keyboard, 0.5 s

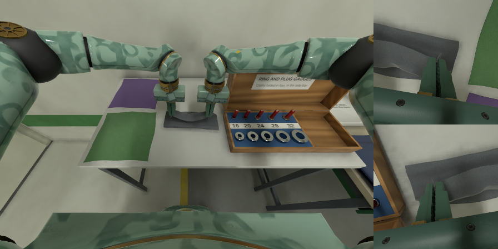R 94 407 348, -1 99 -14, -100 -1 4, 2. L -64 407 356, -2 99 -13, -100 -1 6, 3. Base. Head 0 54. Camera 479, 0 81 58, 100 0 0

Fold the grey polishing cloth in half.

R> a2 r23 s46 i3 x2 L> a2 r21 s47 i3 z3
